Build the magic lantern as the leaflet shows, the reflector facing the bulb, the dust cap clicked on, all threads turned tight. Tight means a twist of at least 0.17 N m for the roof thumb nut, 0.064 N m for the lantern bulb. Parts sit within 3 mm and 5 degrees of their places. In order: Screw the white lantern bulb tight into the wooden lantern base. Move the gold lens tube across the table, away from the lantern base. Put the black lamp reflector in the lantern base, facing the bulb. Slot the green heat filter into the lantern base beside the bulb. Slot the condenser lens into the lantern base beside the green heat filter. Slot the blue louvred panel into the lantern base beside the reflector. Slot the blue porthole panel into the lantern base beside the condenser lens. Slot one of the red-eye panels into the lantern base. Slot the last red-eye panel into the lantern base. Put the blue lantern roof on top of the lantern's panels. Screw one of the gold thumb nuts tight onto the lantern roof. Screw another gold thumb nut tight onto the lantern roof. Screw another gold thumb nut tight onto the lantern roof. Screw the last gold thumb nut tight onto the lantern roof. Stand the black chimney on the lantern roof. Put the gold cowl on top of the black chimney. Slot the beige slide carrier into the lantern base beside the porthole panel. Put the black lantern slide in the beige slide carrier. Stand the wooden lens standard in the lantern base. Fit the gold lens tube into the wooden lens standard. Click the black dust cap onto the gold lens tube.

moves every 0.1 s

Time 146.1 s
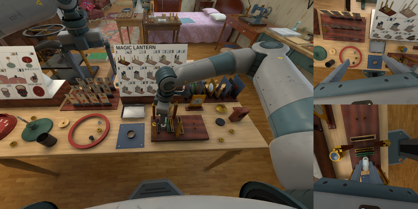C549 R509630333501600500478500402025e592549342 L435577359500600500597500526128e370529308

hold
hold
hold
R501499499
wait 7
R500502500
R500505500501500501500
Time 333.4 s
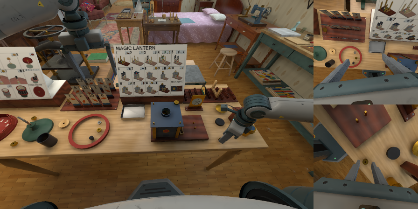C549 R590647315500600500568500573044e660552277 L435578359500600500597500526128e369529308

hold
hold
R499499499
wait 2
R499506498
R499513497
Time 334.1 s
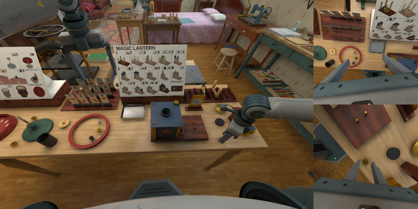C549 R589648316500600500568500573044e660552277 L435578359500600500597500526128e369529308

R499518497
R499518498
R499513499
R500507499
hold
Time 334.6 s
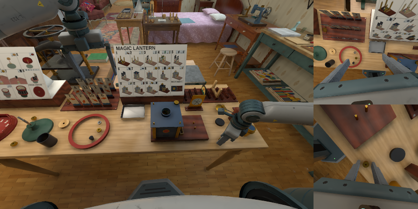C549 R589653315500600500568500573044e659554279 L435578359500600500597500526128e369529308

hold
hold
R499499499500500500460
R499499499500500500460
R499499499500500500460
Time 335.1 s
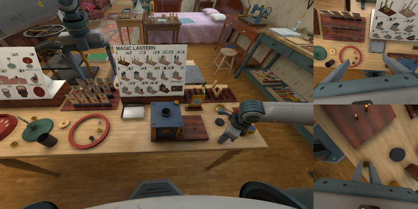C549 R589653315500600500568500573022e659554279 L435578359500600500597500526128e369529308

R500499499500500500490
R500499499500500500490
R500499499500500500490
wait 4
R499483499
R499465499
R499443499
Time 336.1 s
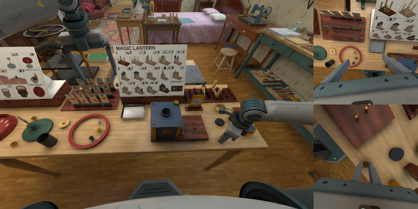C549 R589650315500600500568500573022e660553278 L435578359500600500597500526128e369529308

R499429499
R498420499500498500500e503479487
R494416499500494500500
R483419499500482499500
R470425499500469499500
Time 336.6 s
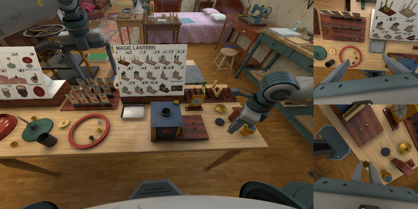C549 R588620316499600501564500577022e661546273 L435578359500600500597500526128e369529308

R458441500499455499500
R450458501499447499500
R446474501499442499500e466464560
R445485501499440500500e461469560
R444491501499440500500e459473559
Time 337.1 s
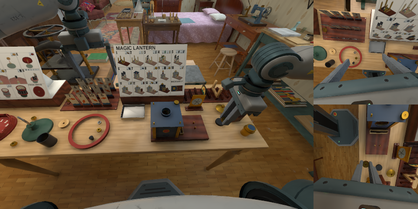C549 R570604316501600500500500600022e651532293 L435578359500600500597500526128e370529308

R444495500500440501500e455479556
R444497500500440501500
R444498500500440501500
R444498500500440500500
R444498501500440500500e446493548
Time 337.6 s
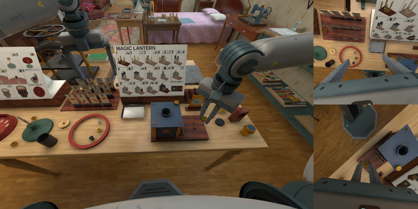C549 R548603317501600500427500568022e632525315 L435578359500600500597500526128e369529308

R445497501500440500500e444495544
R445497501500440501500e444497539
R445497500500440501500e443499536
R445498501500440501500e442501533
R445498501500440500500e442504531
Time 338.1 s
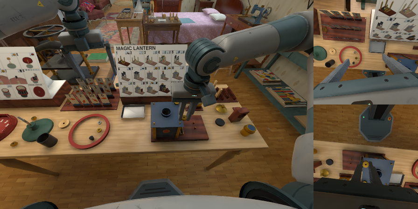C549 R527602318500600500400500493022e609523331 L435578359500600500597500526128e370529308

R445498501500440500500e442506528
R445498501500440500500e442508525
R446498501500440500500e443510522
R446499501500441501500e444510518
R449502500500443501500
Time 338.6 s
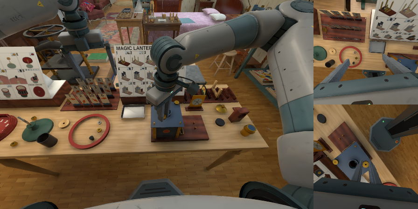C549 R505601318501600500437500422022e586526341 L436578359500600500597500526128e370529308

R458511500500454501500
R471519499500467501500
R484518500501481501500
hold
R499504499
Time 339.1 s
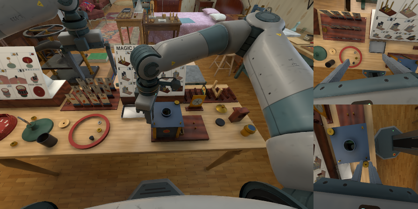C549 R493607319500600500477500403022e574532344 L436578359500600500597500526128e370529308

hold
hold
hold
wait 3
R502499499
hold
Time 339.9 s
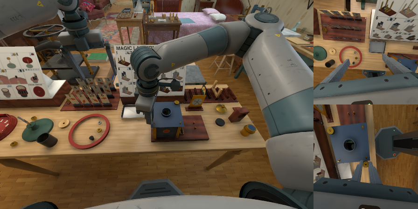C549 R493607319500600500478500403022e574532344 L436578359500600500597500526128e370529308

hold
R502499499
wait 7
R506501498
R511502497500501500500
R513504497
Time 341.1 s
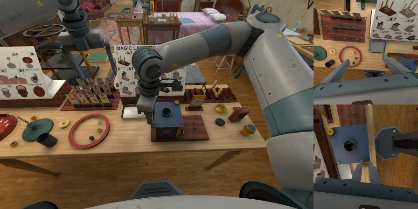C549 R495607318500600500478500403022e575532344 L436578359501600500597499526128e370529308

R511504497
R507505498
R504505498
R502507499
R501508499
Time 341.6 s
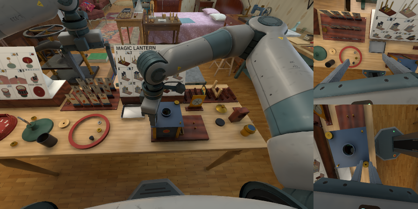C549 R497610318500600500477500403022e577534344 L436578359500600500597500526128e370529308

R501507499
R501505499500500500500
hold
hold
hold
R501502499
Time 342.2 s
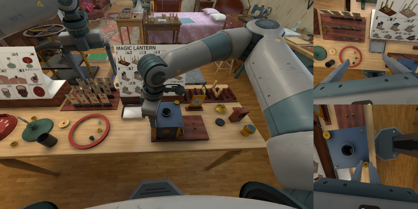C549 R498612318500600500477500403022e577536344 L436578359500600500597500526128e370529308

R501504499500502500500
R501504499500513500500e500500500
R500502500500528500500
R501501500500546500500
R500501500500559500500
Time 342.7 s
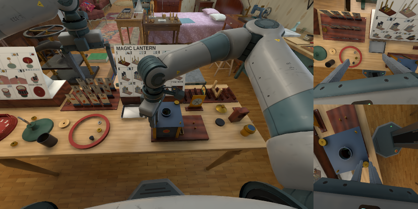C549 R497613318500600500455500411022e577535345 L436578359500600500597500526128e370529308

R500501500500568500500e499494499
R500501500500571500500
R500501500501573500500
R500501500501573500500e499492499
R500501500501574500500
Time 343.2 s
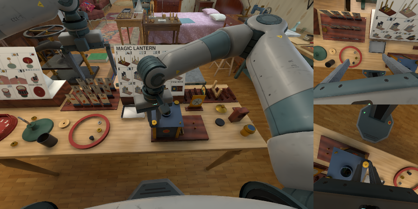C549 R497613318500600500401500484022e576532344 L435578359500600500597500526128e370529308

R500501500500574500500
R500501500500574500500e499491498
R500501500500574500500
R500501500501574500500
R500501500501574500500
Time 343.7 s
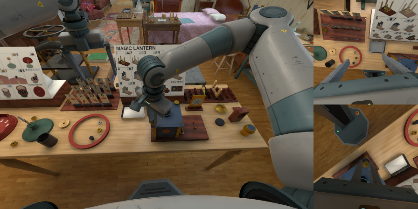C549 R497613318501600500433501574022e576528344 L435578359500600500597500526128e370529308

R500501500501574500500e498491498
R500501500501574500500
R500501500501574500500
R500501500501574500500e499491498
R500501500501574500500
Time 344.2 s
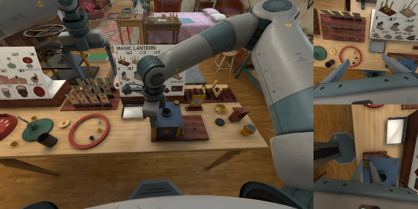C549 R497613318501600499516500599022e575525343 L435578359500600500597500526128e370529308

R500501501501574500500
R500501501501574500500e498488497
R500501501501574500500
R500501501501574500500
R500501501501574500500
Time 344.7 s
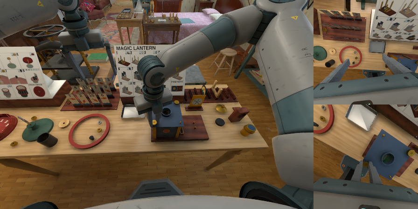C549 R497613318500600499592500540022e575520342 L435578359500600500597500526128e370529308

R500501501501573500500e497488497
R500501501501572500500
R500501501501565500500
R500501501501554500500
R500500501501536500500
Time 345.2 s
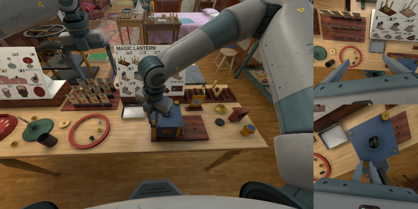C549 R497613318500600499582500443022e574516340 L435578359500600500597500526128e370529308

R501500501501520500500
hold
hold
hold
hold
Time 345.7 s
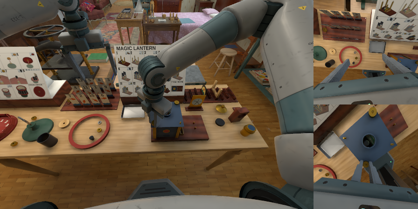C549 R497613318500600499571500430022e574515340 L436578359500600500597500526128e370529308

R501501501501500500512
hold
hold
hold
R501499498500498500500
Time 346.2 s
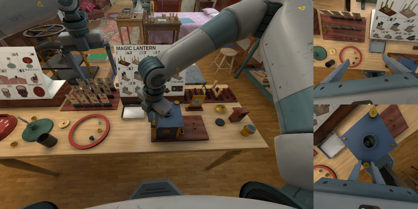C549 R497614318500600500572500430034e574515340 L436578359500600500597500526128e370529308

R500499498500486500500
R500499498500471500500e500504501
R501499499500453500500
R501499499500439500500
R501499499500430500500
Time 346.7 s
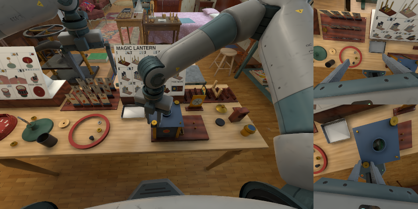C549 R497613318500600500597500474034e574517340 L436578359500600500597500526128e370529308

R501499499500426500500e503514504
R501499499500424500500
R500499499500424500500
R501499499500424500500e502512503
R501500499500424500500
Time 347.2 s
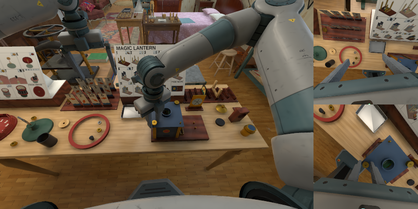C549 R497613318500600500572500569034e575522342 L436578359500600500597500526128e370529308

R501500499500423500500
R501500499500423501500e505514503
R501499499500423501500
R501499499500424500500
R501499499500424500500e501511502
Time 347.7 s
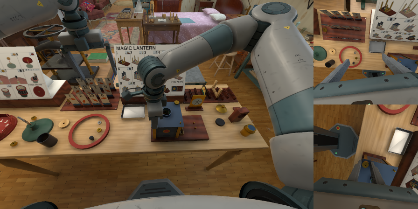C549 R497613318500600500486500599034e576526343 L436578359500600500597500526128e370529308

R501500499500424500500
R501500499500423500500
R501500499500423500500e502511502
R501499499500423500500
R501499499500424500500
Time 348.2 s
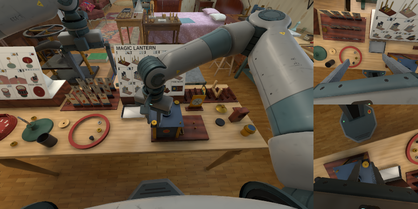C549 R497613318500600500407500538034e576530344 L436578359500600500597500526128e370529308

R501499499500424500500e503511502
R500499499500424500500
R500499499500424500500e502508502
R500500499500423500500
R501500499500423500500
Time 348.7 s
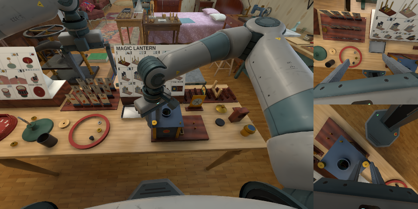C549 R497613318500600500427500432034e577534344 L436578359500600500597500526128e370529308

R501500499500425500500e501508501
R501499499501433500500
R501499499501444500500
R501499499500463500500
R501499499500480500500
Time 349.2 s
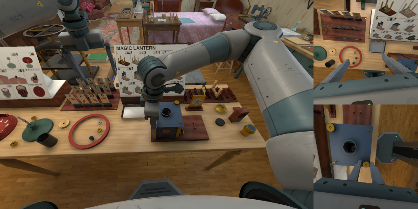C549 R497613318500600500494500400034e577537345 L436578359500600500597500526128e370529308

hold
R501499499500497500466
hold
R501499500501500500500
hold
R501499500501503500500
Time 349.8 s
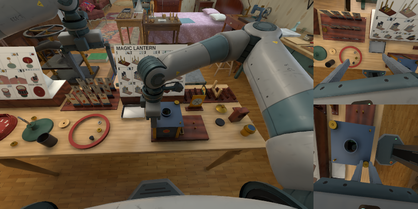C549 R497613318500600500501500400022e577537345 L436578359500600500597500526128e370529308

R501499500500514500500
R501499500501529500500
R501499500501548500500e500493499
R501499500501562500500
R501499500500571500500
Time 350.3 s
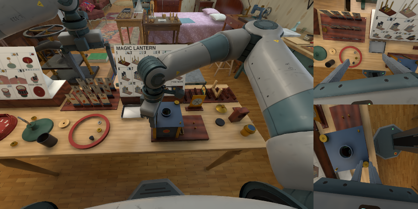C549 R497613318500600500460500408022e577536345 L436578359500600500597500526128e370529308

R501499500500575500500e499492498
R501499500500576500500
R501499500500576500500
R501499500500577500500e499491498
R500499500500577500500
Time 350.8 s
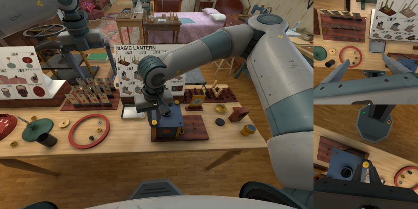C549 R497613318500600500401500486022e577532344 L435578359500600500597500526128e370529308

R500499500500577500500
R500499500500576500500e498490498
R500499500500576500500
R500499500500576500500
R500499500500577500500
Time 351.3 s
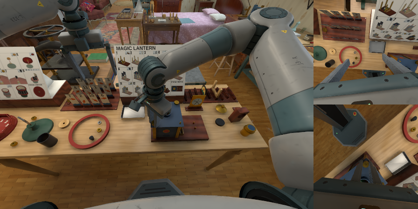C549 R497613318500600500430500572022e576529343 L436578359500600500597500526128e370529308

R500499500500577500500e497489497
R500499500500577500500
R500499500500577500500
R500499500500577500500
R500499500500576500500e496488497
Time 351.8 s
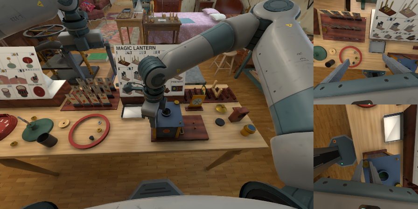C549 R498613318500600500537500593022e576525343 L435578359500600500597500526128e370529308

R500499501500576500500
R500499501500576500500
R500499501500577500500e496488496
R500499501501577500500
R500499501501577499500
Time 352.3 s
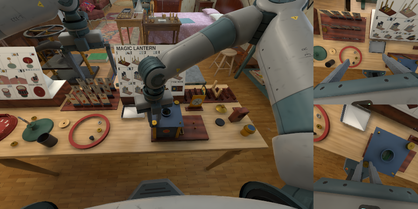C549 R497613318500600499599500516022e575520341 L435578359500600500597500526128e370529308

R500499501501575499500
R500499501500567499500e495487496
R500499501501556500500
R500499501501538500500
hold
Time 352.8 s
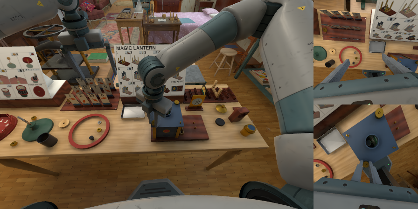C549 R497613318500600499576500435022e573515340 L435578359500600500597500526128e370529308

hold
hold
hold
hold
R501499501501500500512
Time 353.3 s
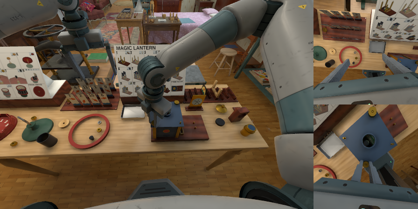C549 R497613318500600500571500430022e573514340 L436578359500600500597500526128e370529308

hold
hold
hold
R501499498500497500500
R501499498500486500500
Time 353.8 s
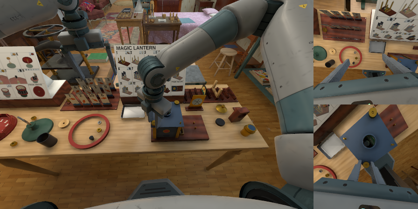C549 R497613318500600500571500430034e573514339 L436578359500600500597500526128e370529308

R501499499500471500500
R501499499500453500500
R501500499500438500500e503512504
R500500499500429500500
R501499499500426500500
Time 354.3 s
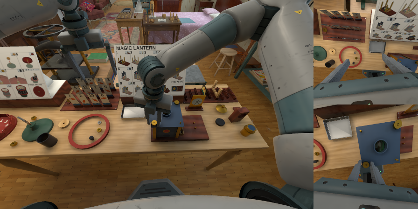C549 R497613318500600500599500484034e574518340 L436578359500600500597500526128e370529308

R501499499500424500500
R501499499500424500500e504514504
R501500499500424500500
R500500499500424500500
R500499499500423500500e503513503
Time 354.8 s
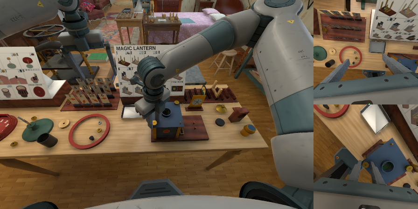C549 R497614318500600500572500570034e575523342 L436578359500600500597500526128e370529308

R501499499500423500500
R501499499500423500500
R501499499500424500500e505511503
R501500499500424500500
R501500499500424500500
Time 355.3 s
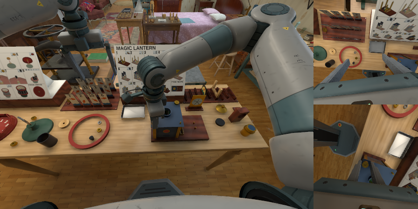C549 R497613318500600500466500594034e576527343 L436578359500600500597500526128e370529308

R501500499500424500500e503511502
R501499499500423500500
R501499499500423500500
R501499499500423500500e503511502
R501499499500424500500
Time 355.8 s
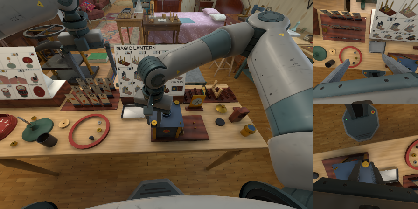C549 R497613318500600500402500518034e577532344 L436578359500600500597500526128e370529308

R501499499500424500500
R501500499500424500500e501508501
R501500499500424500500
R500499499500423500500
R500499499500425500500
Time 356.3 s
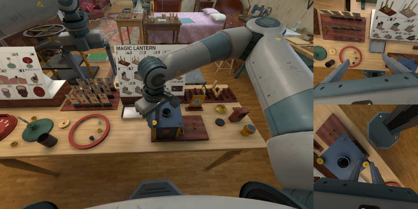C549 R497613318500600500434500425034e577535344 L436578359500600500597500526128e370529308

R501499499501433500500e501507501
R501500499501444500500
R501499499501463500500
R501499499500480500500
R501499499500492500500
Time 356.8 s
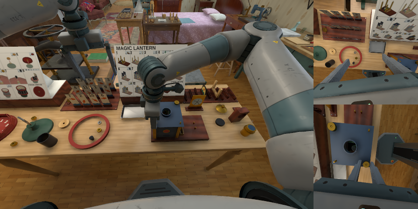C549 R497613318500600500499500400034e577537345 L436578359500600500597500526128e370529308

R501499499500497500466
hold
hold
hold
R501499500500503500500
R501499500500514500500
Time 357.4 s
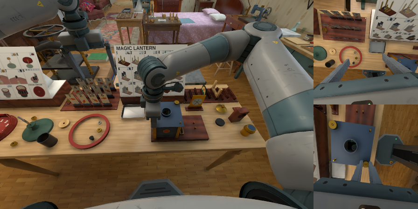C549 R497613318500600500501500400022e577537345 L436578359500600500597500526128e370529308

R501499500501529500500
R501499500501548500500e499494499
R501500500500562500500
R501500500500571500500
R501500500500575500500e499492498
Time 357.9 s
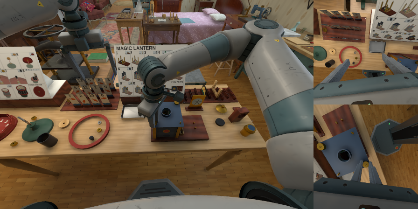C549 R497613318500600500452500412022e577535345 L436578359500600500597500526128e370529308

R501500500500577500500
R501500500500577500500
R501500500500577500500e498491498
R500500500500576500500
R500500500500576500500
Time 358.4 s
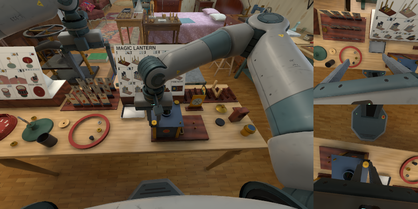C549 R497613318500600500400500497022e577532344 L435578359500600500597500526128e370529308

R500500500500576500500
R500500500500577500500e498491498
R500500500500577500500
R500500500500577500500
R500500500500577500500e498490498
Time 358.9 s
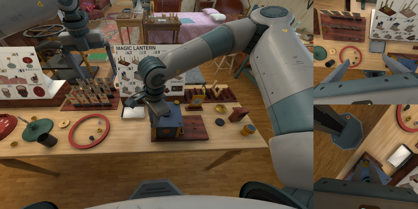C549 R497613318500600500447500585022e576528343 L435578359500600500597500526128e370529308

R500500500500577500500
R500500500500576500500
R500500500500576500500e497489497
R500499500500576500500
R500499500500577500500
